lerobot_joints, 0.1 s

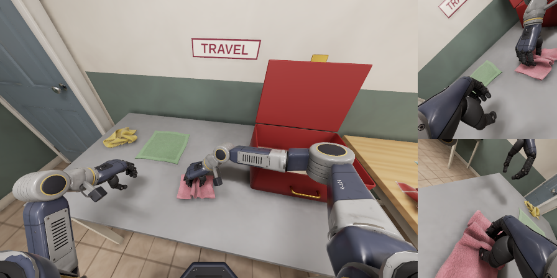R joints 19 78 -104 79 106 -42 -41, 453 61 820, 0 2 -100, 0 100 2, 24, tips 15 27 124, 21 66 125, 4 67 125, -12 62 122, -28 63 110. L joints 80 28 -48 122 53 -97 -21, 405 308 932, 13 -5 -99, -93 34 -14, 32, tips 15 -23 124, 21 -70 125, 4 -71 125, -13 -71 122, -28 -73 110. Torso joints 540. Base. Head 0 42. Camera 116 1 1408, 74 0 -67, 0 -100 0
{"right_j1.pos": 19.0, "right_j2.pos": 78.4, "right_j3.pos": -104.4, "right_j4.pos": 79.3, "right_j5.pos": 106.2, "right_j6.pos": -41.5, "right_j7.pos": -41.4, "right_grip.pos": 25, "right_thumb_x.pos": 15.3, "right_thumb_y.pos": 27.2, "right_thumb_z.pos": 123.8, "right_index_x.pos": 20.8, "right_index_y.pos": 65.5, "right_index_z.pos": 125.1, "right_middle_x.pos": 4.1, "right_middle_y.pos": 66.7, "right_middle_z.pos": 125.1, "right_ring_x.pos": -12.3, "right_ring_y.pos": 62.1, "right_ring_z.pos": 121.7, "right_little_x.pos": -27.6, "right_little_y.pos": 63.5, "right_little_z.pos": 109.6, "left_j1.pos": 80.4, "left_j2.pos": 28.1, "left_j3.pos": -47.9, "left_j4.pos": 122.2, "left_j5.pos": 53.4, "left_j6.pos": -96.6, "left_j7.pos": -21.1, "left_grip.pos": 34, "left_thumb_x.pos": 15.1, "left_thumb_y.pos": -23.2, "left_thumb_z.pos": 124.1, "left_index_x.pos": 20.9, "left_index_y.pos": -70.4, "left_index_z.pos": 125.2, "left_middle_x.pos": 4.2, "left_middle_y.pos": -70.7, "left_middle_z.pos": 125.3, "left_ring_x.pos": -12.6, "left_ring_y.pos": -70.7, "left_ring_z.pos": 122.0, "left_little_x.pos": -27.7, "left_little_y.pos": -72.7, "left_little_z.pos": 109.7, "t1.pos": 539.7, "forward.pos": 0.0, "left.pos": 0.0, "turn_left.pos": 0.0, "pan.pos": 0.0, "tilt.pos": 42.0}

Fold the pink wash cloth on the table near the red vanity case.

{"right_j1.pos": 19.0, "right_j2.pos": 78.2, "right_j3.pos": -104.6, "right_j4.pos": 79.0, "right_j5.pos": 106.2, "right_j6.pos": -41.6, "right_j7.pos": -41.6, "right_grip.pos": 28, "right_thumb_x.pos": 15.3, "right_thumb_y.pos": 23.4, "right_thumb_z.pos": 124.8, "right_index_x.pos": 20.8, "right_index_y.pos": 69.0, "right_index_z.pos": 126.1, "right_middle_x.pos": 4.1, "right_middle_y.pos": 70.2, "right_middle_z.pos": 125.7, "right_ring_x.pos": -12.8, "right_ring_y.pos": 64.6, "right_ring_z.pos": 122.6, "right_little_x.pos": -28.1, "right_little_y.pos": 66.4, "right_little_z.pos": 110.1, "left_j1.pos": 80.3, "left_j2.pos": 28.1, "left_j3.pos": -47.9, "left_j4.pos": 122.1, "left_j5.pos": 53.4, "left_j6.pos": -96.5, "left_j7.pos": -21.0, "left_grip.pos": 34, "left_thumb_x.pos": 14.9, "left_thumb_y.pos": -23.1, "left_thumb_z.pos": 124.5, "left_index_x.pos": 20.9, "left_index_y.pos": -70.2, "left_index_z.pos": 125.2, "left_middle_x.pos": 4.0, "left_middle_y.pos": -71.2, "left_middle_z.pos": 125.0, "left_ring_x.pos": -13.1, "left_ring_y.pos": -70.2, "left_ring_z.pos": 122.0, "left_little_x.pos": -27.8, "left_little_y.pos": -72.4, "left_little_z.pos": 109.4, "t1.pos": 539.5, "forward.pos": 0.0, "left.pos": 0.2, "turn_left.pos": 0.0, "pan.pos": 0.1, "tilt.pos": 42.0}
